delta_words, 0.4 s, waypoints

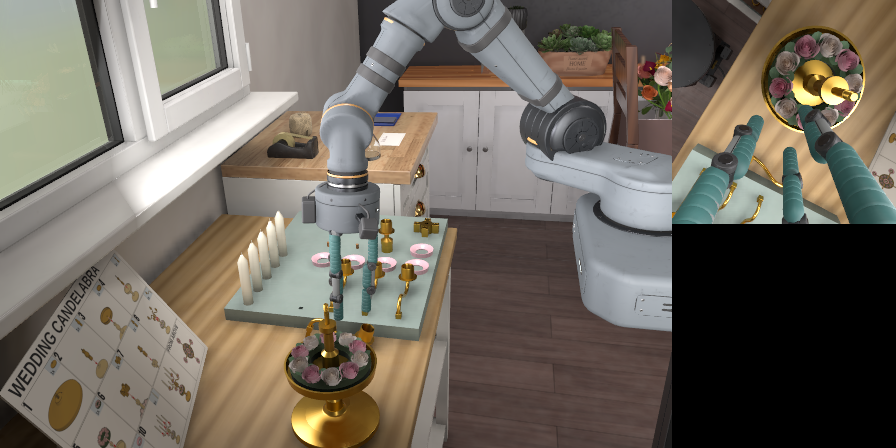R -18 553 853, -6 99 -12, -46 -14 -88, 46. Camera 746, -3 43 90, 100 7 0

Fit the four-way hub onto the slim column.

R right 2 up 9 away 4 tipaway 0
